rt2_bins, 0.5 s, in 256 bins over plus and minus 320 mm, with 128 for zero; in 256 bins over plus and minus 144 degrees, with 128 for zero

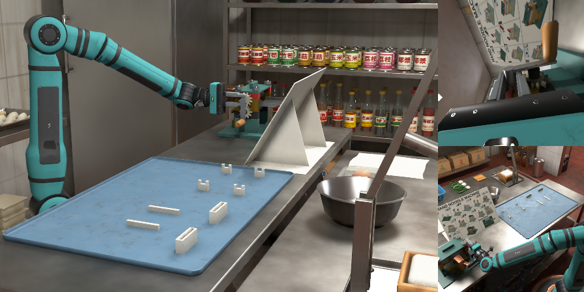R 575 444 143, 99 11 0, 0 0 -100, 21. Base. Camera 1422 -1436 495, -43 87 -25, 89 45 0

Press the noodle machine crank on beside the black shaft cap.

0 124 128 128 128 128 128 170 128 128 128
